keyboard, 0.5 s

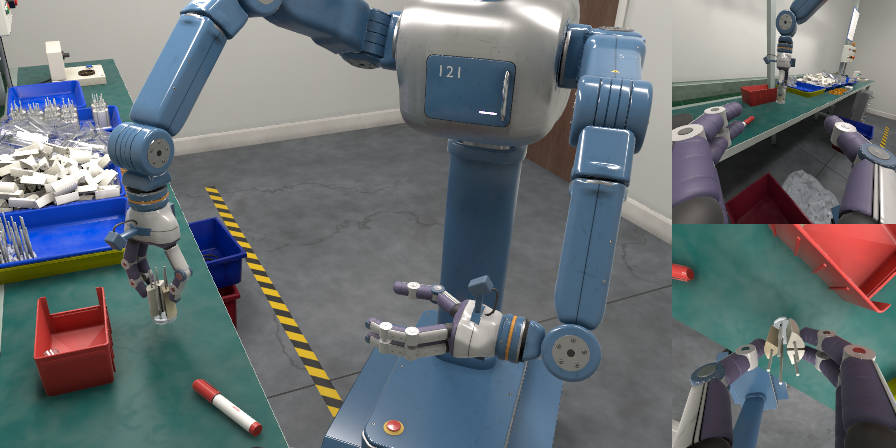R -281 584 885, 0 100 -4, -88 2 48, 35, tips 0 -27 146, 12 25 147, -12 25 146. L 74 526 743, -92 0 39, 39 0 92, 91, tips 0 55 146, 12 -53 147, -12 -54 147. Camera 668, 0 47 88, 100 0 0

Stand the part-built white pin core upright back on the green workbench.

R> a4 f23 w1 i2 e2 x14
